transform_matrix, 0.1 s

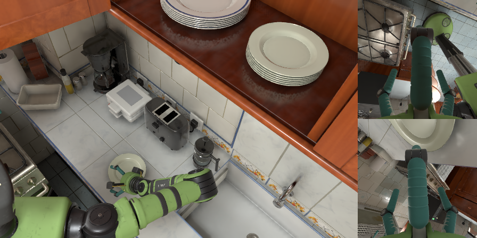R 393 -160 111, 47 63 -62, -50 -38 -77, 102. L 404 213 485, 0 0 -100, 0 -100 0, 102. Camera -157 -382 1330, 57 -3 -82, -1 -100 3
right matrix: 0.726 -0.503 0.469 0.393 -0.674 -0.383 0.632 -0.160 -0.138 -0.775 -0.617 0.111; gripper: 0.102
left matrix: 1.000 0.001 0.000 0.404 0.001 -1.000 -0.002 0.213 0.000 0.002 -1.000 0.485; gripper: 0.102

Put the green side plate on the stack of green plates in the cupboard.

right matrix: 0.590 -0.472 0.655 0.378 -0.803 -0.260 0.536 -0.181 -0.082 -0.842 -0.532 0.094
left matrix: 1.000 0.001 0.001 0.404 0.001 -1.000 -0.001 0.213 0.001 0.001 -1.000 0.485
